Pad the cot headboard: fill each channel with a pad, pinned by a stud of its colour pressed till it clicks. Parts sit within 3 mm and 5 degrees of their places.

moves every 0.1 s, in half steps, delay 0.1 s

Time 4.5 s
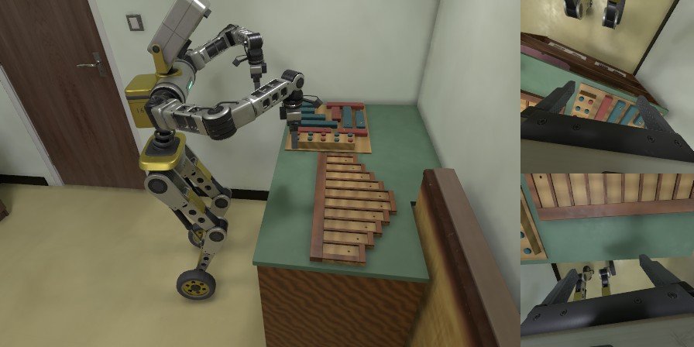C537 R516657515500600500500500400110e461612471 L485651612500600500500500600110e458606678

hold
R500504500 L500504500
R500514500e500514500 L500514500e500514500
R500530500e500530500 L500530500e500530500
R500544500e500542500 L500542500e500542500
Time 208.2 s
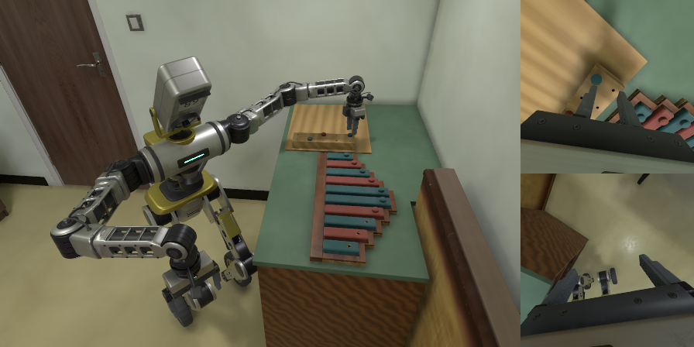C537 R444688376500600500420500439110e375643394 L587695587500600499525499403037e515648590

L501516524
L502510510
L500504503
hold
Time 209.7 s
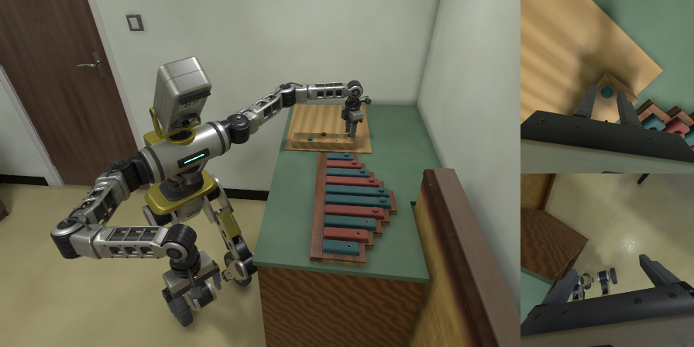C537 R444688376500600500420500439110e375643394 L587702591500600500526500403037e515648591

hold
hold
L500500500500500500463
hold
hold
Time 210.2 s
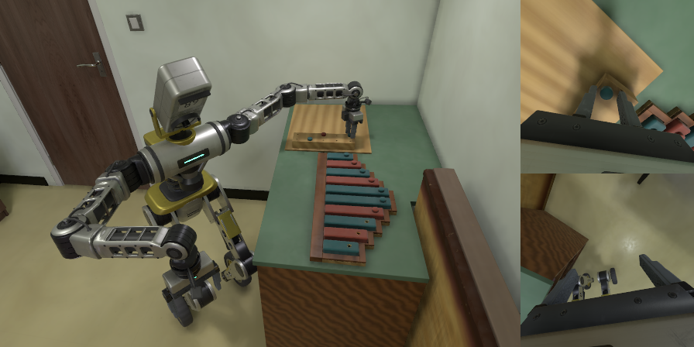C537 R444688376500600500420500439110e375643394 L587702591500600500526500403023e515648591

hold
L500492500
L500478500
L500460500
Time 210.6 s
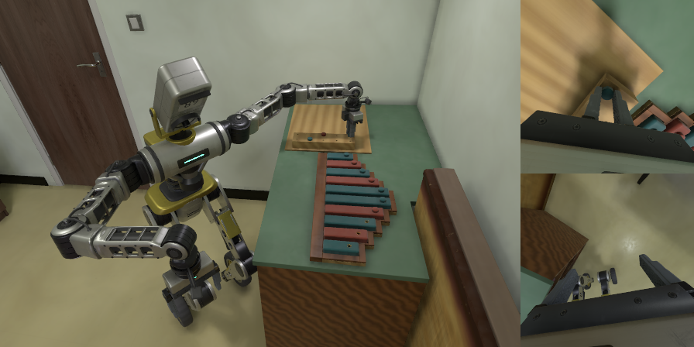C537 R444688376500600500420500439110e375643394 L587701591500600500526500403021e515648591

L500444500
L497440482
L494450448
L492468416
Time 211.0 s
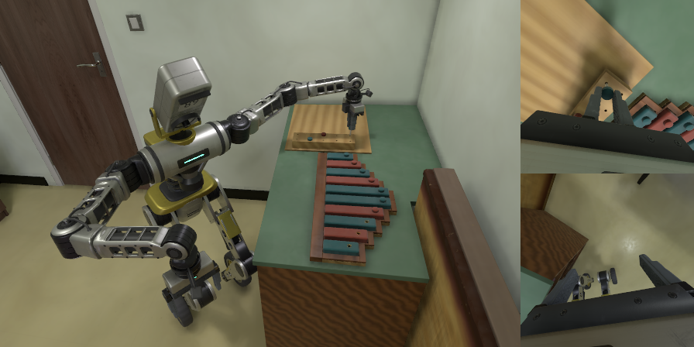C537 R444688376500600500420500439110e375643394 L587689588501600500526500403021e515647590

L489484397
L488496389
L488500386
L489500385
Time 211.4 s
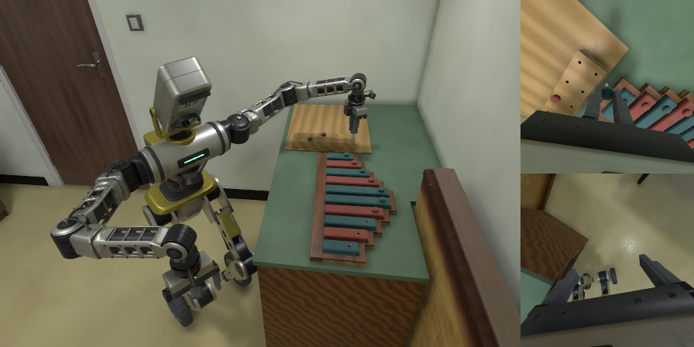C537 R444688376500600500420500439110e375643394 L584686566501600501526501403021e518647588

L488500386
L488500386499502502500
L488500386
L488502386
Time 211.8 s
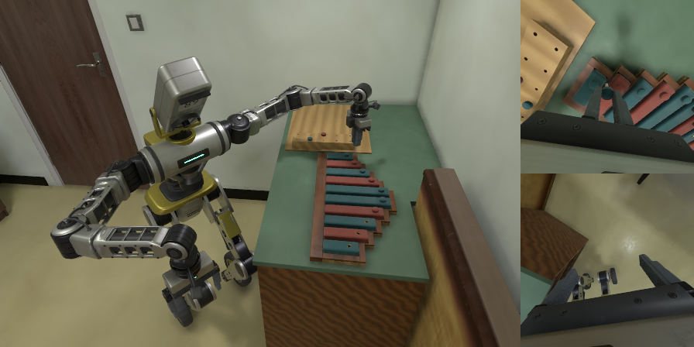C537 R444688376500600500420500439110e375643394 L582686542500600500525500403021e525651579

L488502386
L489500387
L489500387e539514428
L488500386e534510424
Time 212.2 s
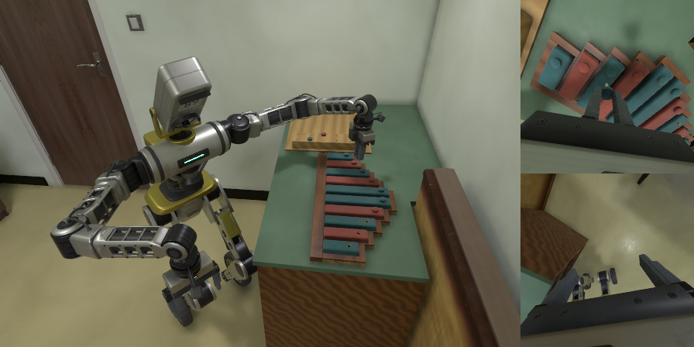C537 R444688376500600500420500439110e375642394 L579686517500600500525500403021e534655565

L488500386498502499500e531508419
L488500386
L488500386
L488500386e517494405
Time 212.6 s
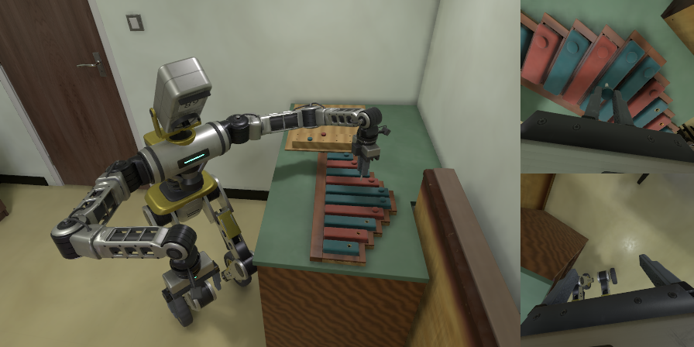C537 R444688376500600500420500439110e375643394 L576686493500600500524500403021e539657547

L489500387e510484407
L490500390500502500500e504476407
Re500500500 L490502396e496478408
L492506410
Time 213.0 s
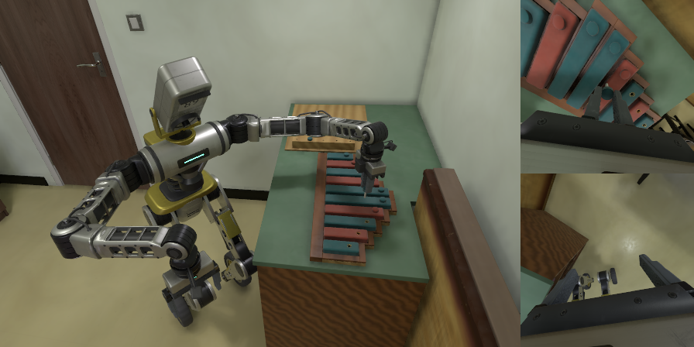C537 R444688376500600500420500439110e375642394 L574686469499600501523501403021e540652526

L492514428
L495518449
L497522472
L500518487
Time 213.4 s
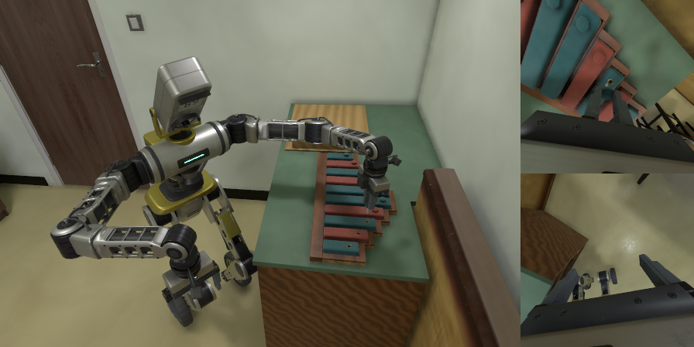C537 R444688376500600500420500439110e375642394 L573689456500600500523500403021e538653516

hold
L498502499
hold
L500502500
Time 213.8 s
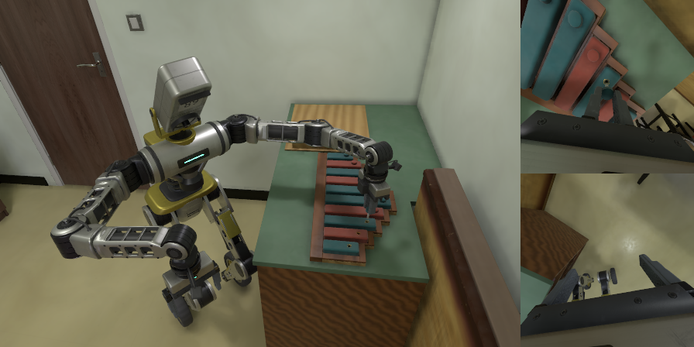C537 R444688376500600500420500439110e375642394 L572691455500600500523500403021e538653516

hold
hold
hold
L500508500
L499516502
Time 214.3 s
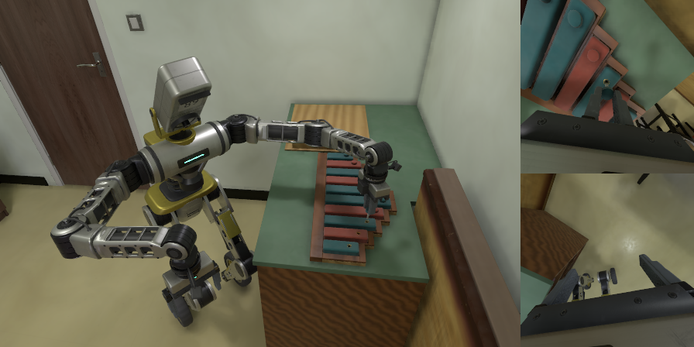C537 R444688376500600500420500439110e375642394 L573692455500600500523500403021e538653515

L499524502
L500524500
L500516500
hold
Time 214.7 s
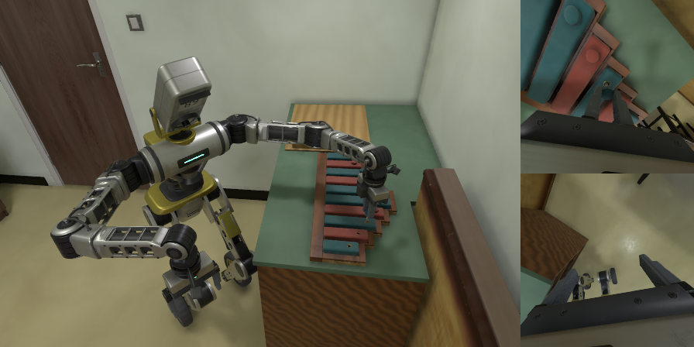C537 R444688376500600500420500439110e375642394 L572696455500600500523500403021e538656516

hold
hold
L501512498
L501526498
L500532500
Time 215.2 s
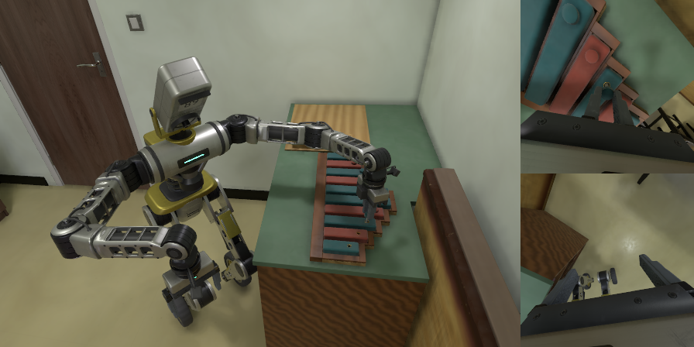C537 R444688376500600500420500439110e375642394 L572698455500600500523500403021e538657516

L500530500
L500524500
L500520500
L500520500
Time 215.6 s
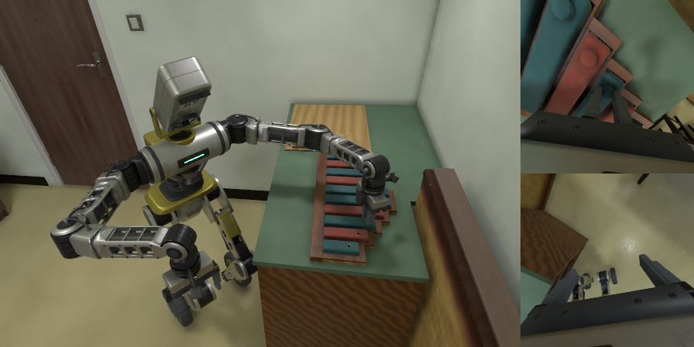C537 R444688376500600500420500439110e375642394 L573703455500600500523500403021e538659517

L500526500
L500526500
hold
hold
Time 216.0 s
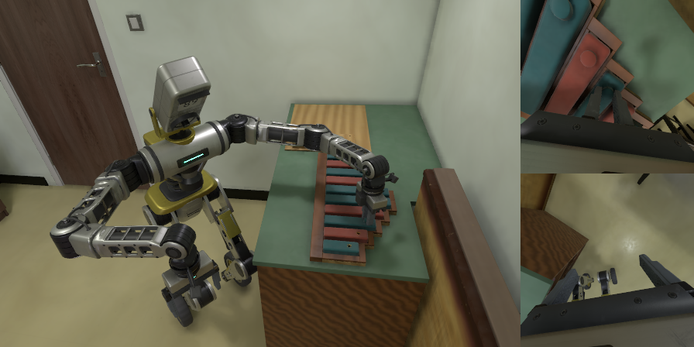C537 R444688377500600500420500439110e375642394 L573704455501600499523499403021e538659517

L500510500
L500496500
L498492499
hold
hold
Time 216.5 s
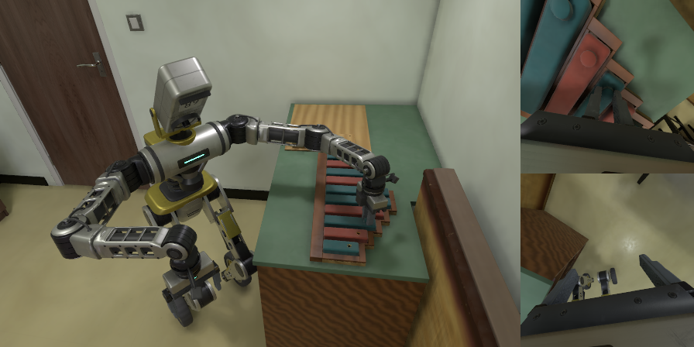C537 R444688376500600500420500439110e375643394 L573703455500600500523500403021e538659517

hold
L498492499500500500516
hold
hold
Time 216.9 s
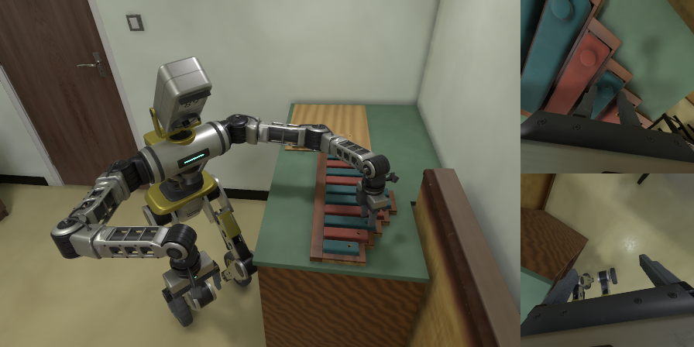C537 R444688376500600500420500439110e375642394 L572702454500600500523500403037e538658517

hold
L502500501
L500488500
L499474504
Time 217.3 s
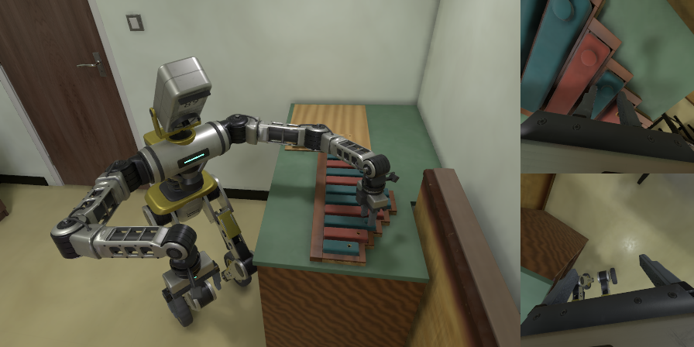C537 R444688376500600500420500439110e375642394 L572701455500600500523500403037e538658517

L496460530
L494454560
L493468587
L488486602500500500500
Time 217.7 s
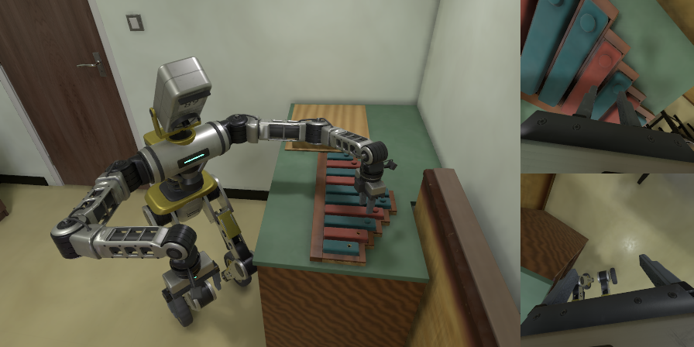C537 R444688376500600500420500439110e375642394 L571693466500600500523500403037e540656528

L489498610
L488500612
L486502611
L486502611
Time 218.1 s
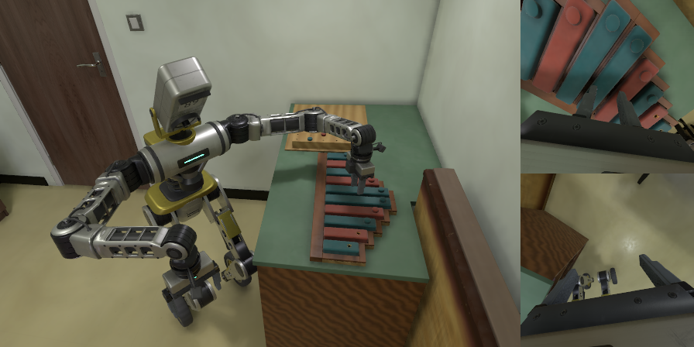C537 R444688376500600500420500439110e375642394 L569693489501600500523500403037e538656552

L489502610
L489500610
L488500609
L488500609
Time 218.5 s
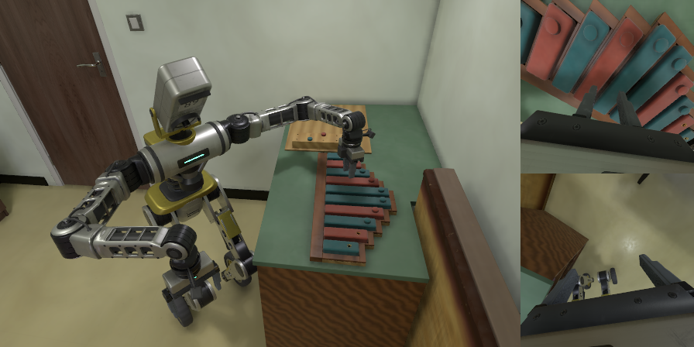C537 R444688376500600500420500439110e375642394 L566693512501600500523500403037e530653573

L488500609
L488500612
L489500610e433484569
L488500609500498500500e432488560
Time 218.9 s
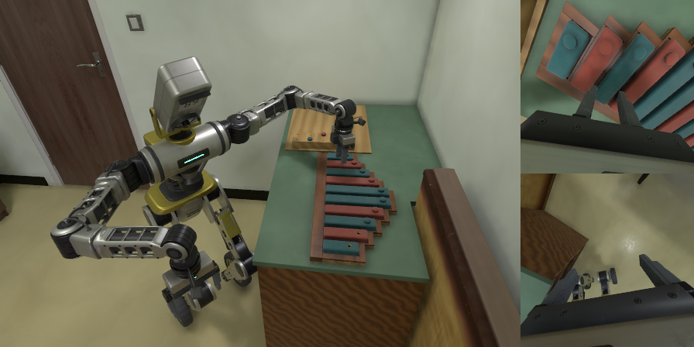C537 R444688376500600500420500439110e375643394 L564693536500600500523500403037e516648589

L488500609e434492552
L488500609
L489500610
L489500610
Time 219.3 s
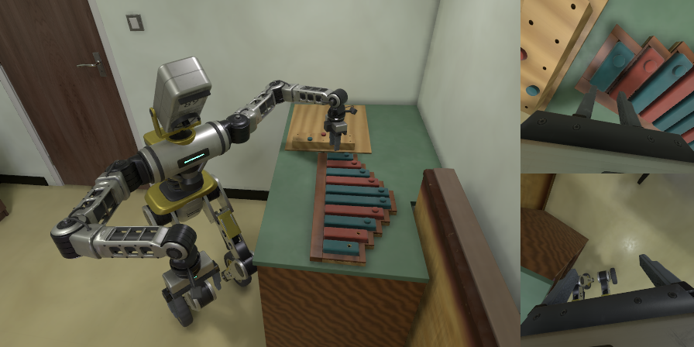C537 R444688376500600500420500439110e375642394 L561693559500600500524499403037e502646600

L489500610
L489500608e448500522
L488500602e458504517
L489502592e463504513
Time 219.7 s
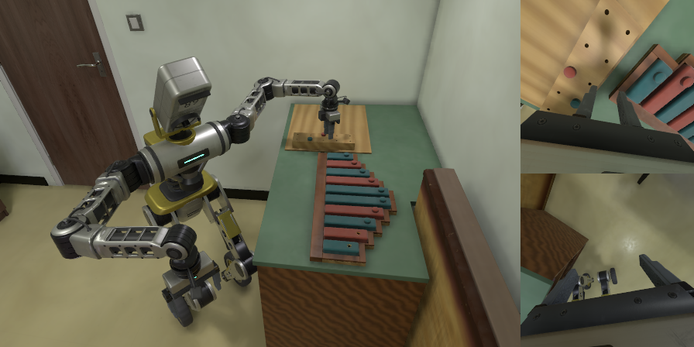C537 R444688376500600500420500439110e375643394 L559693582500600499524499403037e491646605

L492508576
L494514560
L497516539
L498514522
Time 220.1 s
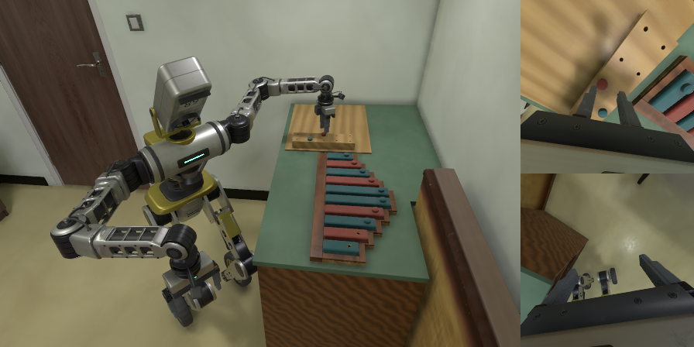C537 R444688376500600500420500439110e375642394 L558695595500600500524499403037e486646606

L500510510
L500506503
hold
hold
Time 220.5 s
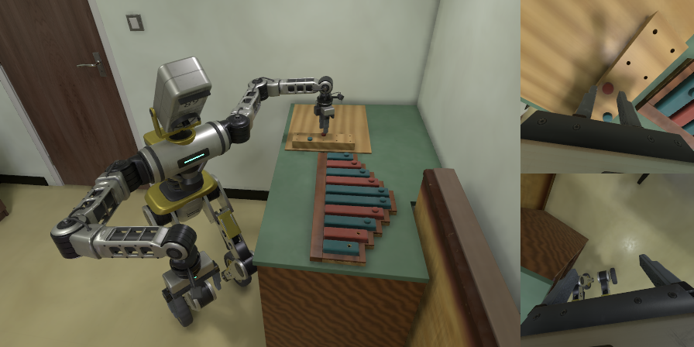C537 R444688376500600500420500439110e375642394 L557697596500600500524500403037e486646606

hold
L501508498
L501518496
L500522497
L500518500
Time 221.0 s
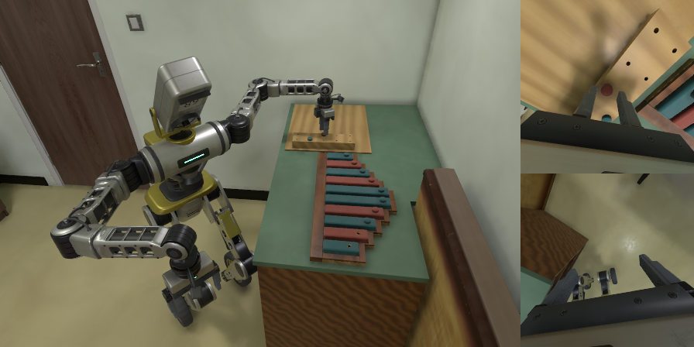C537 R444688376500600500420500439110e375642394 L558700596500600500524500403037e486647606

L500514500
L500508500
L500504500
hold
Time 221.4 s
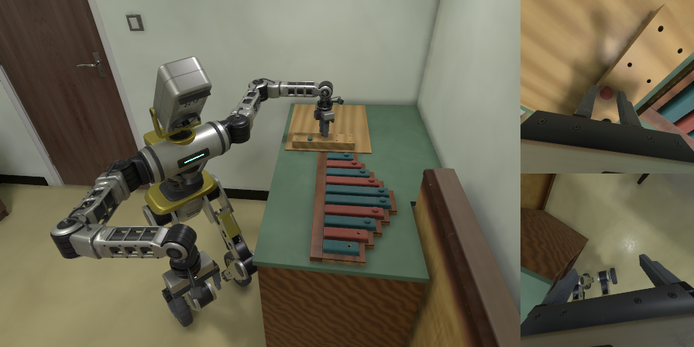C537 R444688376500600500420500439110e375642394 L558702596500600500524500403037e486647606

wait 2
L500500500502500501463
hold
L500500500500500500500
hold
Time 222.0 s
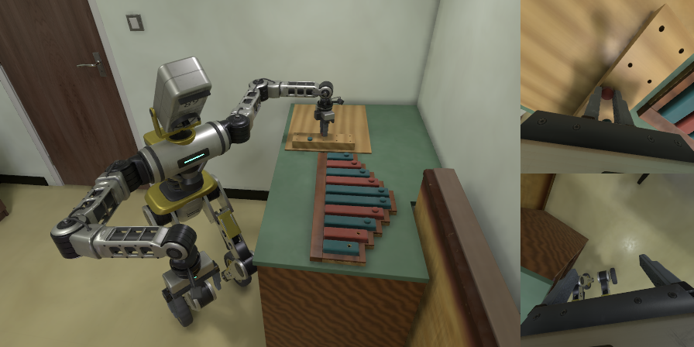C537 R444688376500600500420500439110e375642394 L558702596500600500524500403021e486647606

L500492500
L500478500
L500460500e501494498
L500442500e504492498
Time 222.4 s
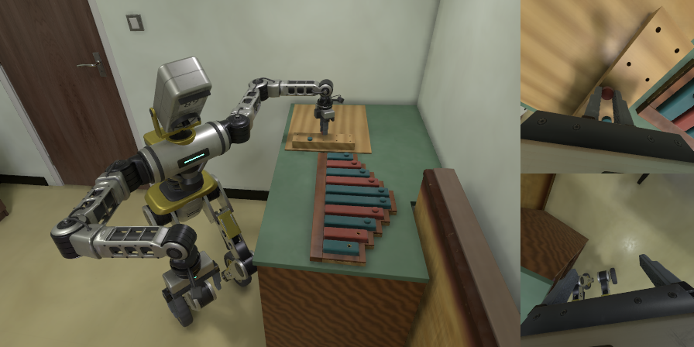C537 R444688376500600500420500439110e375643394 L558698596500600500524500403021e486646606

L500440482e508488496
L502450450e515488494
L504468420e522494492
L505484400e533496488
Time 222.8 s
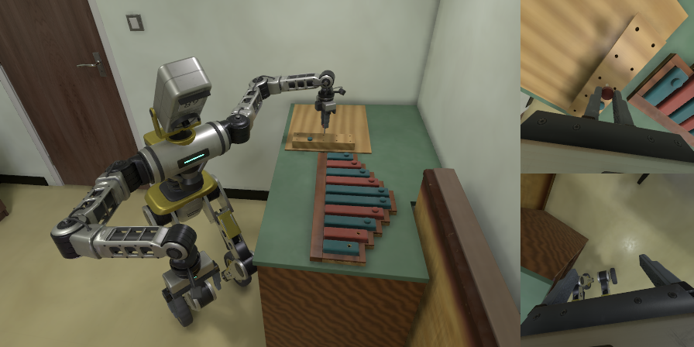C537 R444688376500600500420500439110e375642394 L558687587501600500524500403021e489644605

L504496392499498502500e541500485
L504500389e547502481
L504502389e549502478
L504500389e557506472
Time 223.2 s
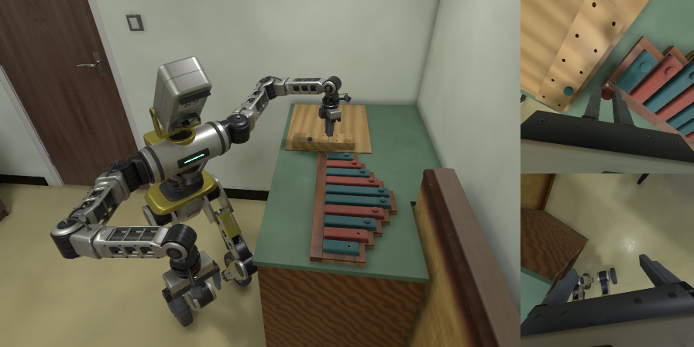C537 R444688376500600500420500439110e375642394 L559686563500600500525500403021e498644601

L505500390500498500500e561510467
L504500392e563510461
L504500392e568514452
L504500389
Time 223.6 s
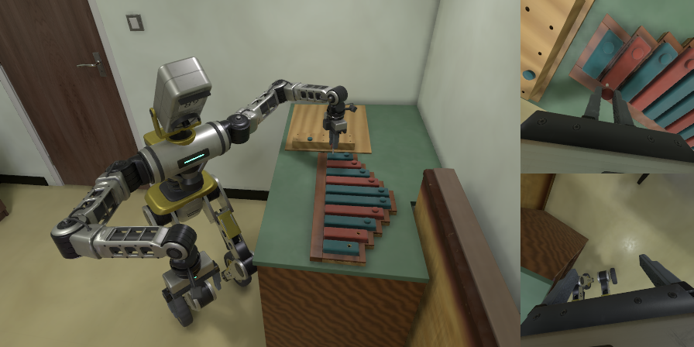C537 R444688376500600500420500439110e375643394 L559686540500600501526501403021e512647592

L505500390
L504502392
L504502392
L504500389498498499500
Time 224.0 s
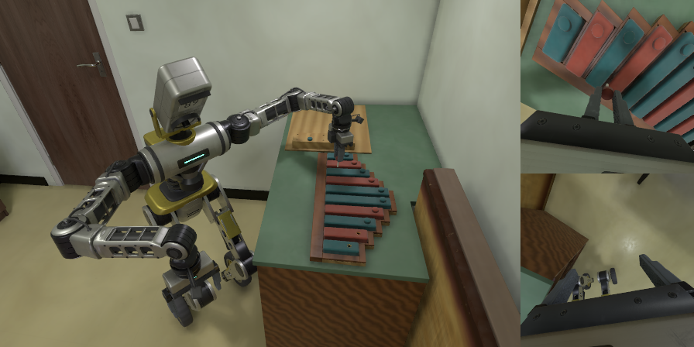C537 R444688376500600500420500439110e375643394 L560687517500600500526501403021e527652577

L504500389
L504500392
L504500392500500500500e538514401
L505500390e530504398
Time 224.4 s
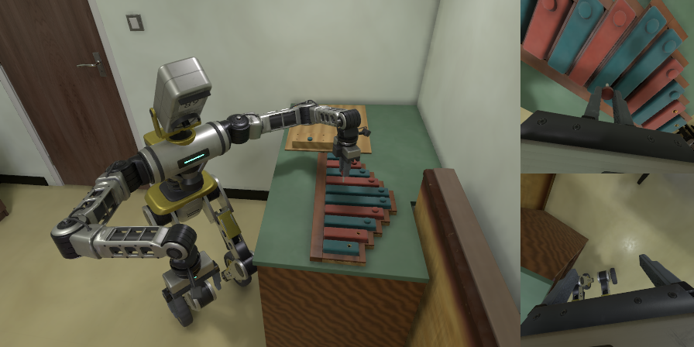C537 R444688376500600500420500439110e375642394 L561687493500600500527500404021e537657556

L504500389e522492401
L502500390498498499500e515480403
L504500392e508478403
Re500500500 L504500392e499474401
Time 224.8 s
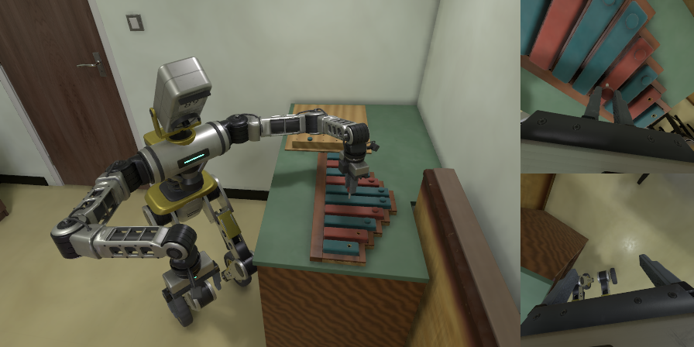C537 R444688376500600500420500439110e375642394 L562686470500600500528500404021e540654535

L504502394e492478400
L505502403e485482405
L505508416
L504516433
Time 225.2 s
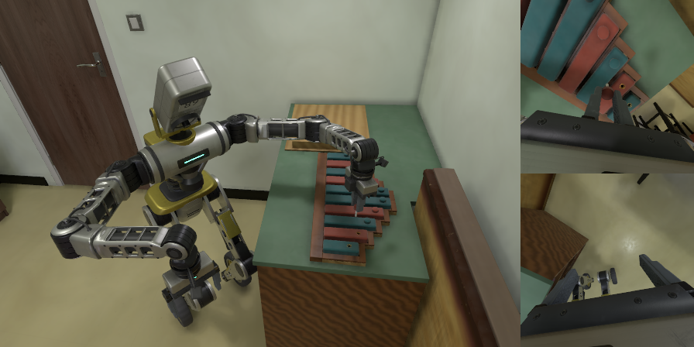C537 R444688376500600500420500439110e375642394 L562687449500600500528500404021e537650514

L504522454500498500500
L503522474
L502516488
L501508496
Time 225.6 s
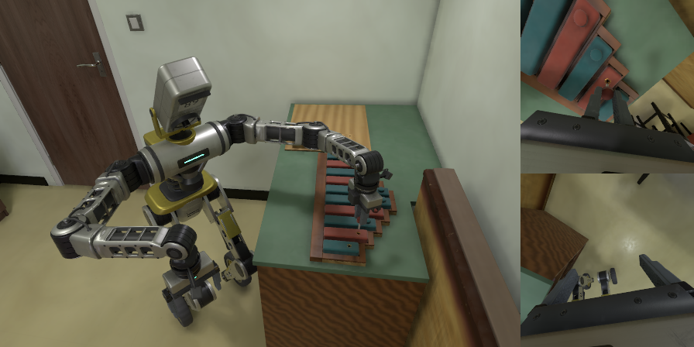C537 R444688376500600500420500439110e375642394 L563691442500600501529501404021e535651507

hold
L500502500
hold
hold
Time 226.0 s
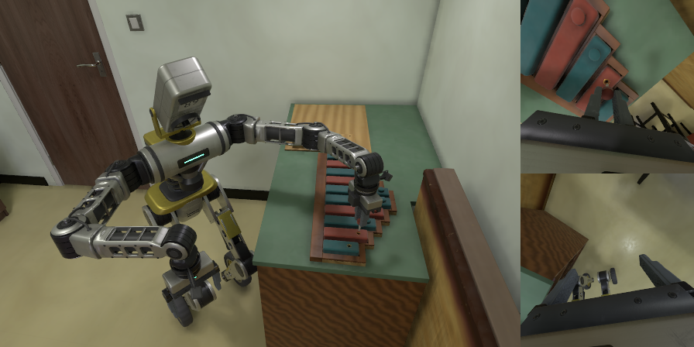C537 R444688376500600500420500439110e375642394 L563692442500600500529500404021e535651507

hold
L499506502
L499514502498502499500
L499522502
L499526502
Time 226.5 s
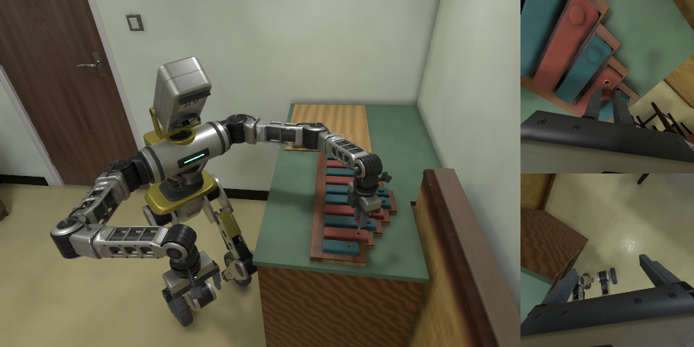C537 R444688376500600500420500439110e375642394 L562694442500600500528500404021e535652508

L500518500
hold
hold
hold
L500514500
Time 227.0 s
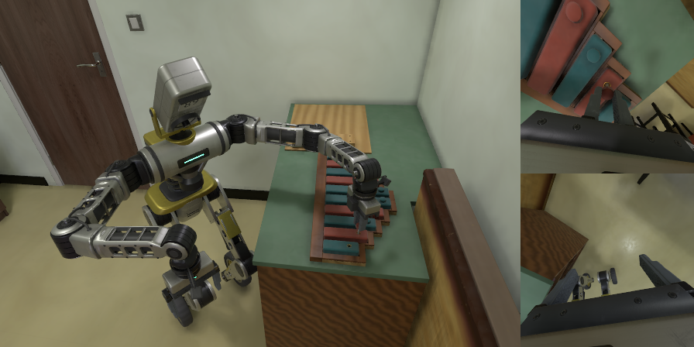C537 R444688376500600500420500439110e375642394 L562696442500600500528500404021e536653508

L500526500
L502532501
L500528500
L500524500
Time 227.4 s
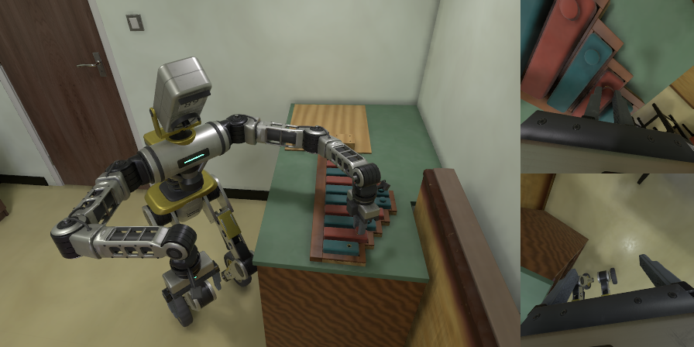C537 R444688376500600500420500439110e375642394 L563702442500600500528500404021e536656509

L499522502
L499518502
L500526500
hold
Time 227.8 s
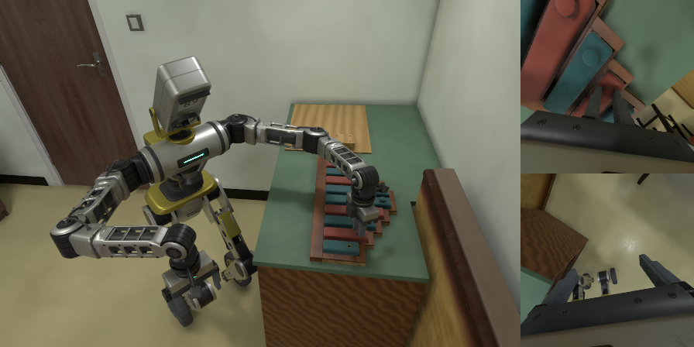C537 R444688377500600500420500439110e375642394 L563704442501600499528499404021e536657509

hold
L499524502
hold
L499522502
L499508502
L499496502
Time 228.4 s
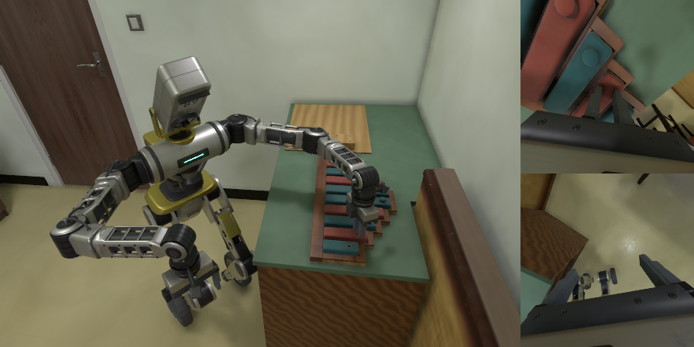C537 R444688377500600500420500439110e375642394 L563704442501600499528499404021e536657509

L499492502
hold
hold
hold
L499492502502500501516
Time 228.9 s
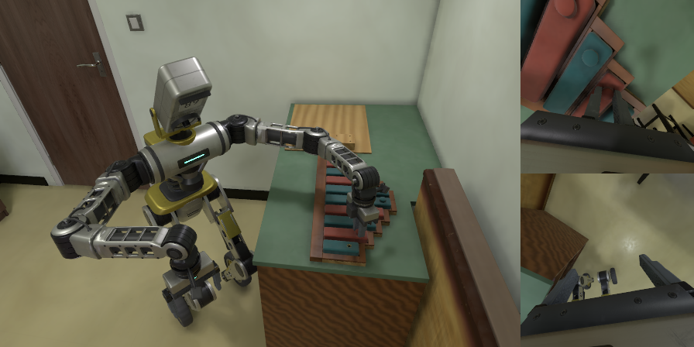C537 R444688376500600500420500439110e375642394 L563704442501600499528499404021e536657509

hold
hold
hold
L500498500
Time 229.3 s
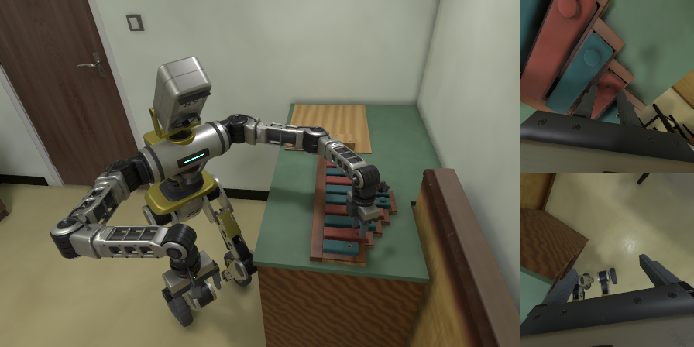C537 R444688376500600500420500439110e375642394 L563702443500600500528500404037e536656509

L500486500
L499474504
L494460529
L491454560
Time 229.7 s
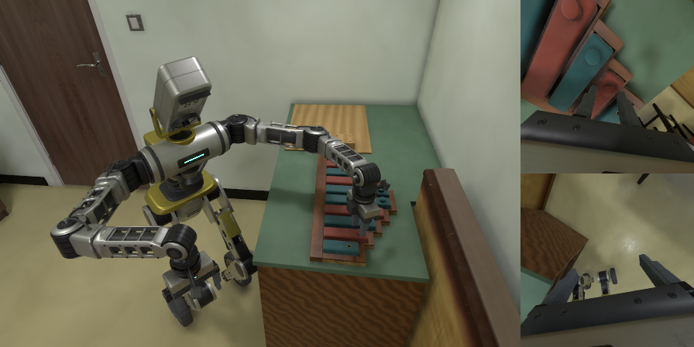C537 R444688376500600500420500439110e375642394 L562699443500600500528500404037e537654511

L489466589
L484486607
L484498614
L482500612
